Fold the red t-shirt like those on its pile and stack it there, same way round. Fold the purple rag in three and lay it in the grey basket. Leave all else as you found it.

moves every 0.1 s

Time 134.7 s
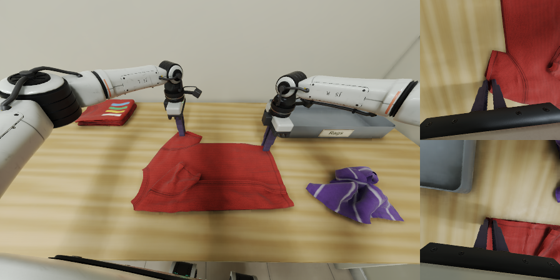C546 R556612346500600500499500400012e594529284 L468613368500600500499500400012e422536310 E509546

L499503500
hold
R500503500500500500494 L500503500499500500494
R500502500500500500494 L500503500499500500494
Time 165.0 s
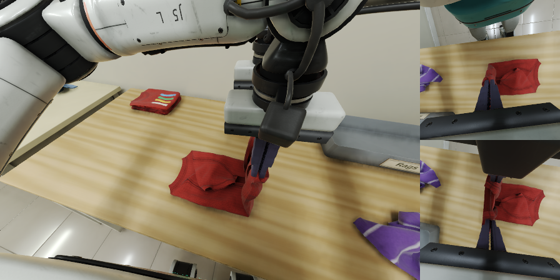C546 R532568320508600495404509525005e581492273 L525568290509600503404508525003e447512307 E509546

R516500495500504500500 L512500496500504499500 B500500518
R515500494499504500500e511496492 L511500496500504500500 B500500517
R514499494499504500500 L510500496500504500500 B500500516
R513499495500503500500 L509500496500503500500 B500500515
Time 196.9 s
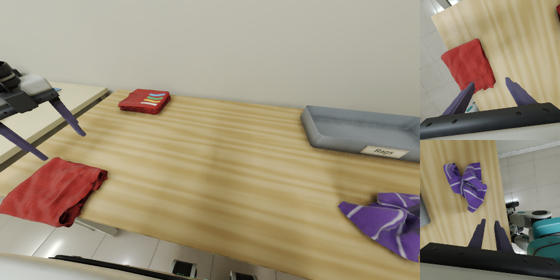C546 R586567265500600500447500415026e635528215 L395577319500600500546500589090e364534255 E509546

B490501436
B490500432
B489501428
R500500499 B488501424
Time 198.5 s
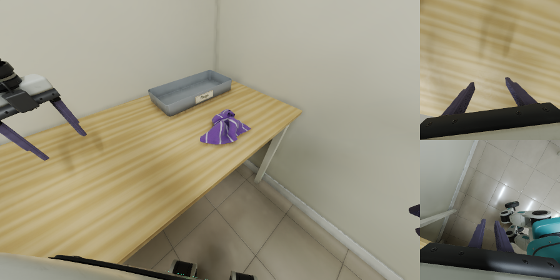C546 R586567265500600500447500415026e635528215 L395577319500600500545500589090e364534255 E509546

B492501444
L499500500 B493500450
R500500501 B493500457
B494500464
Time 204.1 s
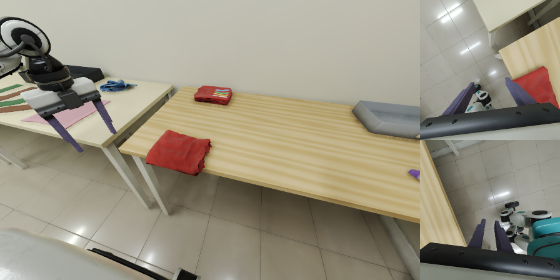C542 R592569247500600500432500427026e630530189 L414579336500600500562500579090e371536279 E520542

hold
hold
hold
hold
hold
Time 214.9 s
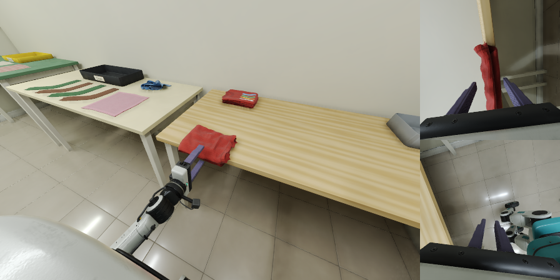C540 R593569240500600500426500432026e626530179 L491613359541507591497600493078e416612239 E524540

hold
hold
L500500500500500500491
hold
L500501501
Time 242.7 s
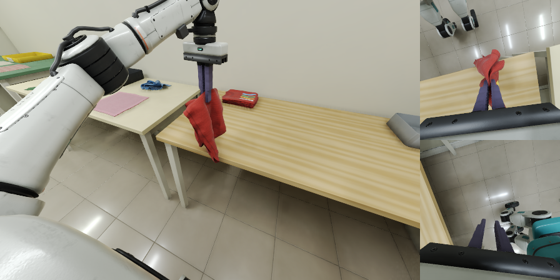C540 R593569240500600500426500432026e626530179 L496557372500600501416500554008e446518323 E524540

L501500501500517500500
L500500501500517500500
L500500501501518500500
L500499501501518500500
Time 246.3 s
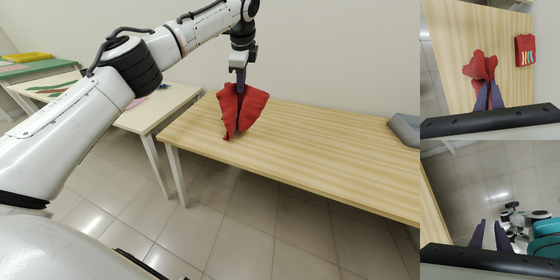C540 R593569240500600500426500432026e626530179 L532555392518590540535456582008e464518320 E524540

L512498505510502496500
L509499503509502496500
L506501501506501497500
L505504498503500498500
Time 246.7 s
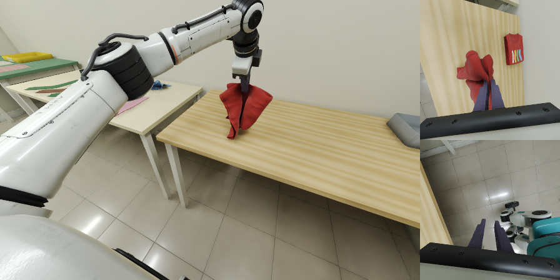C540 R593569240500600500426500432026e626530179 L536555393523583551535444576008e458520322 E524540

L504508497502500498500
L502512497502500499500
L501515496
L501516495501500499500
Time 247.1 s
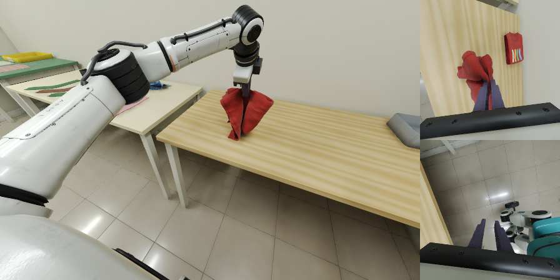C540 R593569240500600500426500432026e626530179 L537560391524582553533442574008e456523323 E524540

L500515496502500499500e490505503
L499515496502500499500
L499514494503501499500
L497513494503501499500
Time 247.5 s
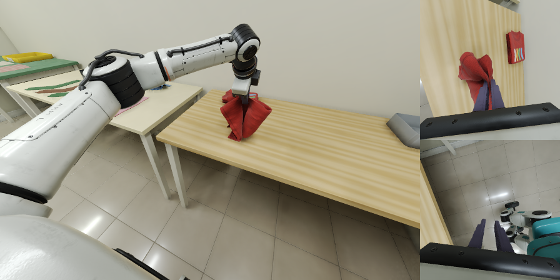C540 R593569240500600500426500432026e626530179 L537567389526579555533439572008e451526324 E524540

L496511493504500498500
L496511491504500498500
L496511489504500498500
L495511489504500498500
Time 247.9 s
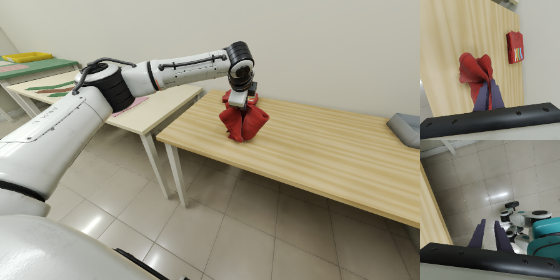C540 R593569240500600500426500432026e626530179 L535572385528575560531434569008e444529325 E524540

L495512488503500499500
L494512488503500499500
L494511488504500498500
L495511488504500498500
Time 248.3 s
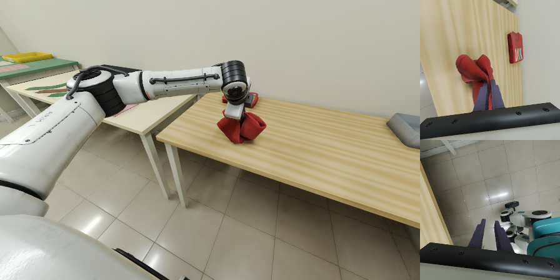C540 R593569240500600500426500432026e626530179 L533577380530571564529430565008e438533326 E524540

L495512489504500498500
L495512489505500498500e490504499
L495511488505500498500e491505500
L495511488505500498500e493509500
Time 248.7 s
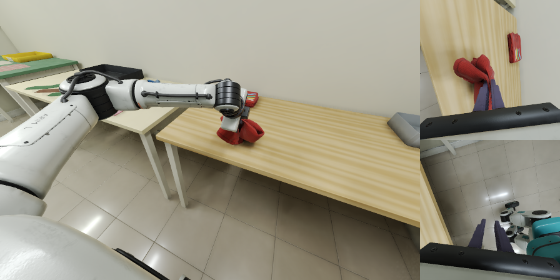C540 R593569240500600500426500432026e626530179 L530582375532566568527425560008e434535325 E524540

L494512488505500498500e492508499
L494514488505500498500
L495510489505500498500
L494510487505500498500
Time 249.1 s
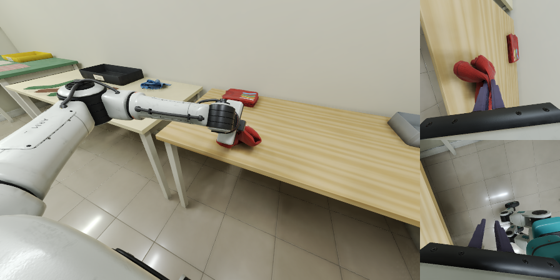C540 R593568240500600500426500432026e626530179 L528586369534559573524419554008e430538325 E524540

L494513486505500498500
L495512488505500498500
L497507493
hold
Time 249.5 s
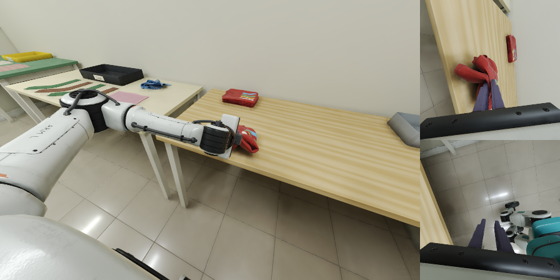C540 R593568240500600500426500432026e626530179 L526590364535554577522416549008e429542325 E524540

L500500500
hold
L500500500501500500500
hold
hold
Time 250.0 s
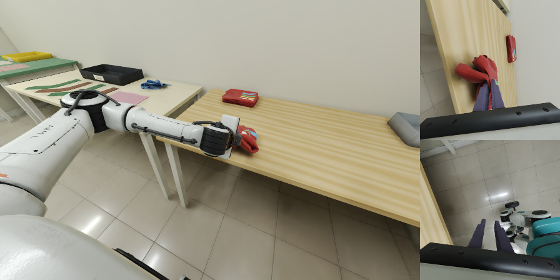C540 R593568240500600500426500432026e626530179 L526590364535553577522415549008e429543325 E524540

hold
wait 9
L502504499501500499500
L503508498502500499500
L504510497503500499500
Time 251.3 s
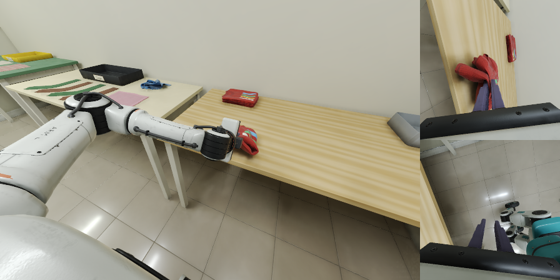C540 R593568240500600500426500432026e626530179 L527593364536552578521414547008e430544325 E524540

L505509496503500499500
L506509496503500499500
L506509495503500499500
L506509494503500498500
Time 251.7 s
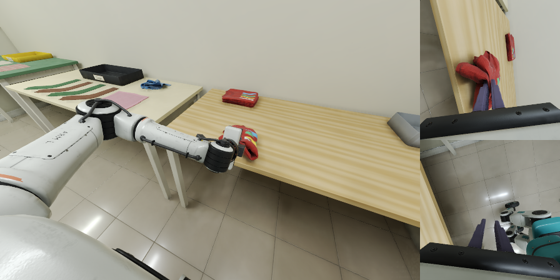C540 R593568240500600500426500432026e626530179 L529597362536548580520412544008e433548325 E524540

L507509493503500498500
L508509492503500498500
L508508492503500499500
L508509491504500499500
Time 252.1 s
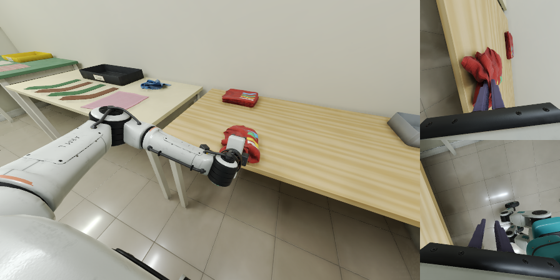C540 R593568240500600500426500432026e626530179 L532600358537543582518410539008e437553325 E524540

L508508492504500498500
L505505495
L502501498
hold
hold
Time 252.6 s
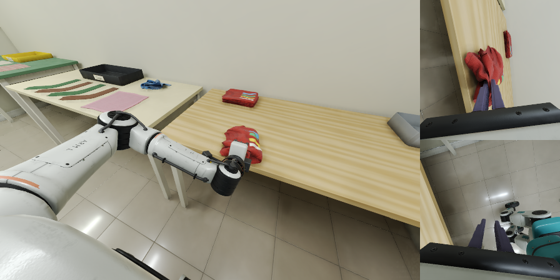C540 R593568240500600500426500432026e626530179 L534602356538541583516409537008e440556324 E524540

hold
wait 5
L502504498502500499500
L504507495504500498500
L503508493505500498500e510508498
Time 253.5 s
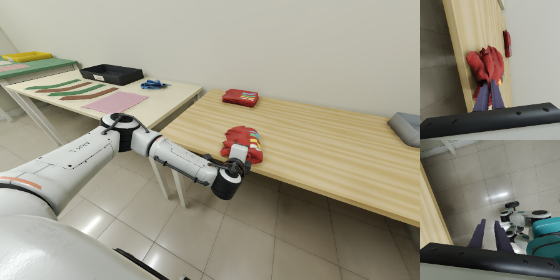C540 R593568240500600500426500432026e626530179 L535604355539538584515407535008e441558324 E524540

L502507493505500498500
L501507492505500498500
L499506492505500498500
L498505491505500498500
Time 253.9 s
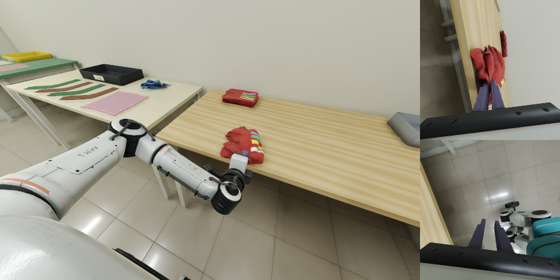C540 R593568240500600500426500432026e626530179 L535606352540530587512405528008e444561323 E524540

L496505491505500498500
L495504489505500498500
L494504488504500498500
L493504487504500498500
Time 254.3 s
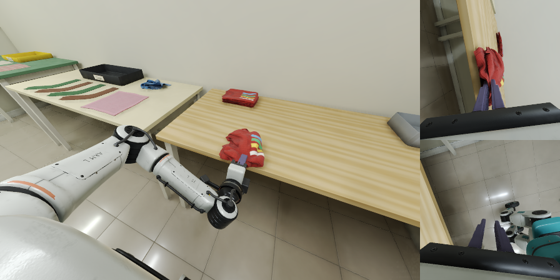C540 R593568240500600500426500432026e626530179 L534608348540522589508402520008e445566322 E524540

L492504487504500499500
L495504491503500500500
hold
hold
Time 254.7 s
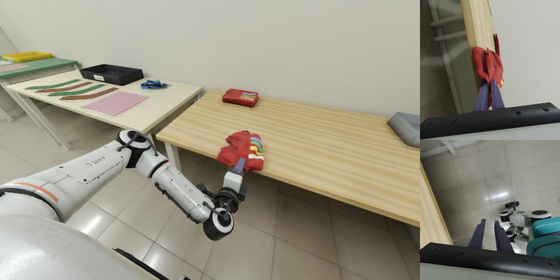C540 R593568240500600500426500432026e626530179 L532608344541517590506401516008e445568321 E524540

hold
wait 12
R498501502500500501500
R495503504501500502500
R491506507501499504500
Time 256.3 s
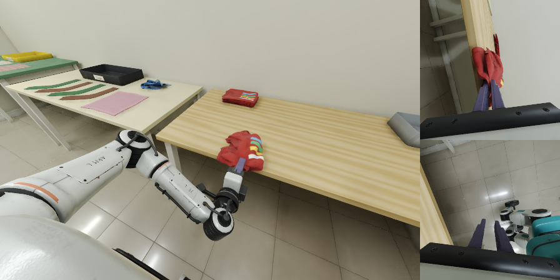C540 R591569241498600501426499432026e626530180 L532608344541517590506401516008e445568321 E524540

R487508510502499505500
R484508512502499507500
R480510513503499509500
R476511516503500510500
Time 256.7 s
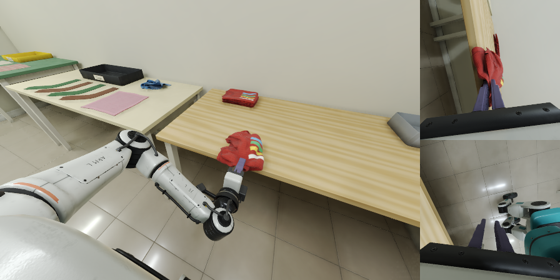C540 R583573246486599504428493431026e627530181 L532608344541517590506401516008e445568321 E524540

R472512517503500511500
R469512518504500513500e502507507
R466511519505501515500e502511507
R463510520505502517500
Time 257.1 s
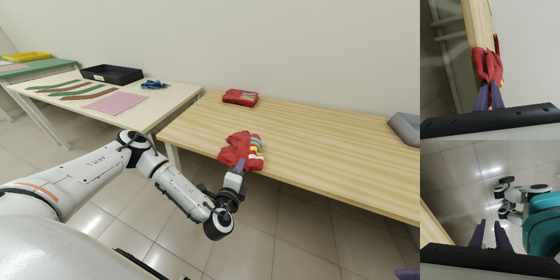C540 R569578255467594510430482431026e628533185 L532608344541517590506401516008e445568321 E524540

R460508520504502518500
R458507520504503519500
R458504521504505520500e502512506
R458501522504506522500e502515506
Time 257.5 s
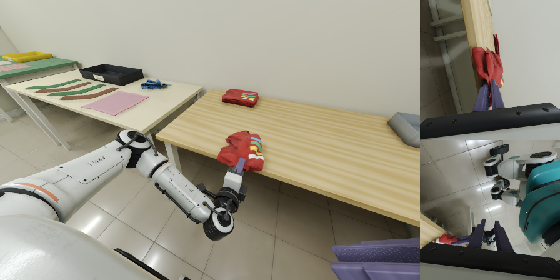C540 R551580264442580517433466434026e629536188 L532608344541517590506401516008e445568321 E524540

R459498522504508523500e501516504 Le500499500
R461495523504510523500e500515502
R464492523503511523500e500518502
R469490524502512524500e499519503
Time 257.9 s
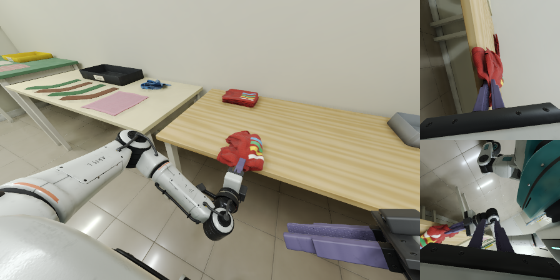C540 R534578274422555530440446441026e629543191 L532608344541517590506401516008e445569320 E524540

R475488525501514524500e499517501
R481488526501516524500e498518499
R488489526500518523500e497520497
R496490526499519522500e496520496
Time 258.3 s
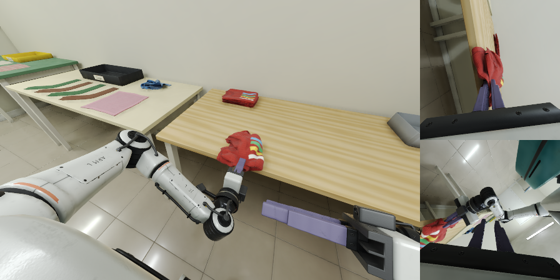C540 R527574285418526550449427455026e628551191 L532608344541517590506401516008e445568320 E524540

R502492526498519521500e496520496
R509496525497520521500e495520495
R515500523496521520500
R521505520495522517500e494518490
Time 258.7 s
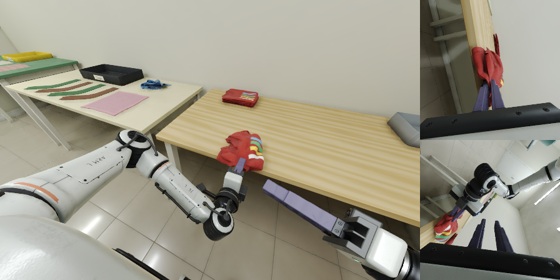C540 R532573295432506573463411473026e626560189 L532608344541517590506401516008e445568321 E524540

R524509517494522516500e494515491
R527512514494521515500e493515491
R530516511494521513500e493515490
R531519506493520511500e493513489
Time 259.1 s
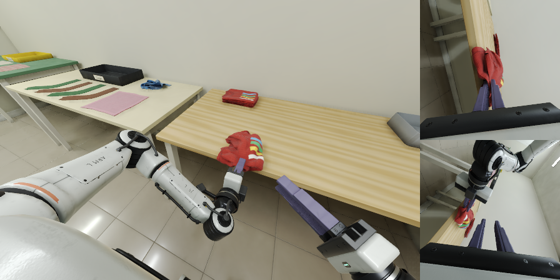C540 R544579301458502591478403491026e623567185 L532608344541517590506401516008e445568321 E524540

R531521502493519510500e493511488
R530522499493519509500e493511489
R528522497493517508500e493510490
R526521495494515506500
